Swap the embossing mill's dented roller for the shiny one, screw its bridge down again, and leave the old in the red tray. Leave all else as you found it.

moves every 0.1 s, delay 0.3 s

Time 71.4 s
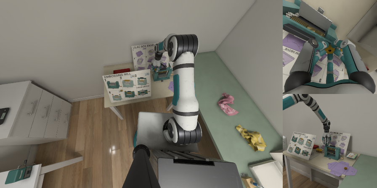C564 R538694416500600499400500509021t500481645i517494645m510515645r490516646l483495645e544569335

R501497499501449500500
R501497499500449500500
R501497500500448500500
R502497499500453500500t500510495i486505492m493489493r508487492l513504493
R502497499500472500500t500503499i496501498m498497498r502496498l504501498
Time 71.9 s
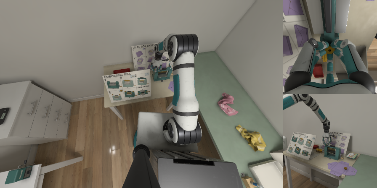C564 R538694416501600500436501423021t500481645i517494645m510515645r490516646l483494645e544568335

R501497499500490500500t500499500i501500500m501500500r500501500l499500500
Rm501500500
R501498499500506500500t500499500i501499500m501500500r500500499
R501499499500525500500r500500499l500500499
R501499499500543500500t500497499i503499499m502502499r498502499l497499499
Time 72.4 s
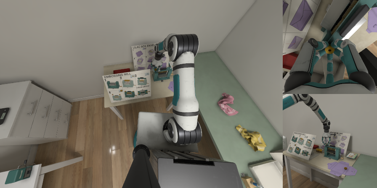C564 R538693416501600500486500401025t500480646i519494646m511516646r488517646l481494646e544568335

R501499499500550500500t500495500i506498500m504506500r496504500l494497500
R501500499500551500500t500494500i507499500m505507500r496505500l493497500
R501500498500551500500t500496501i505499501r497503501l495498501
R501499498501551500500m501502501
R501498499501551500500t500499501
